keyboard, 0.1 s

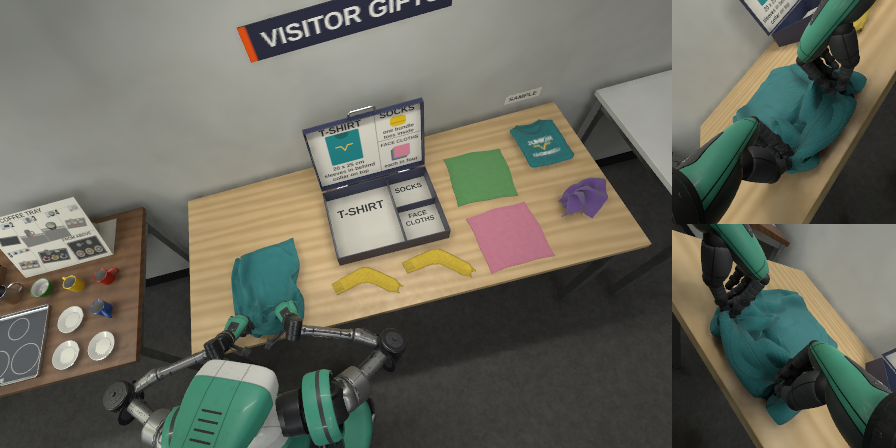R -417 1438 370, -2 100 5, -59 -5 80, 0, tips 15 39 124, 22 52 126, 3 52 126, -12 47 122, -27 48 109. L -568 1435 334, 2 100 6, -23 6 -97, 0, tips 14 -43 124, 23 -54 127, 4 -46 124, -12 -47 122, -28 -49 110. Base. Camera 2270, -14 87 47, 99 16 0

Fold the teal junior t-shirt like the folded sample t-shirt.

-
